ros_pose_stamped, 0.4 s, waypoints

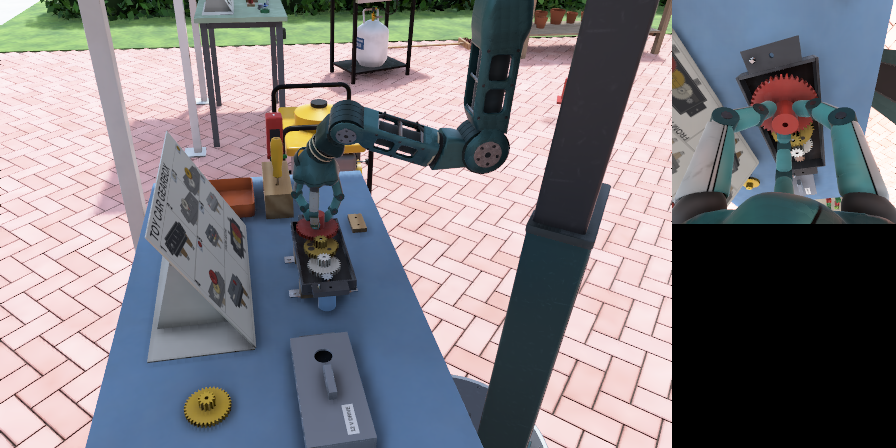R 350 130 122, 0 0 -100, -100 8 0, 23, tips 0 -19 152, 18 10 152, -18 10 152. Base. Camera -162 962 727, 41 -74 -54, -87 -50 1
pose: {position: {x: 0.3501, y: 0.1297, z: 0.1223}, orientation: {x: 0.679, y: -0.734, z: 0.001, w: 0.001}}
gripper: {position: 0.0234}
thumb: {thumb_x: 0.0000, thumb_y: -0.0191, thumb_z: 0.1523}
index: {index_x: 0.0176, index_y: 0.0102, index_z: 0.1518}
middle: {middle_x: -0.0178, middle_y: 0.0103, middle_z: 0.1518}
base: {forward: 0.0000, left: 0.0000, turn_left: 0.000}

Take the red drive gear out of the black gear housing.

pose: {position: {x: 0.3484, y: 0.1287, z: 0.1403}, orientation: {x: 0.679, y: -0.734, z: 0.001, w: 0.001}}
gripper: {position: 0.0083}
thumb: {thumb_x: 0.0000, thumb_y: -0.0081, thumb_z: 0.1468}
index: {index_x: 0.0053, index_y: 0.0026, index_z: 0.1453}
middle: {middle_x: -0.0054, middle_y: 0.0026, middle_z: 0.1455}
base: {forward: 0.0001, left: 0.0000, turn_left: -0.001}
